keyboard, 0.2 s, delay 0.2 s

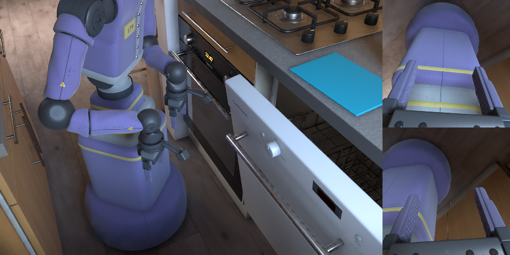R -126 776 719, 0 100 0, -35 0 -94, 68. L -62 767 934, 0 100 0, -35 0 -94, 68. Camera 1366, -2 66 76, 100 3 0

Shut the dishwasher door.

R> f18 L> f18
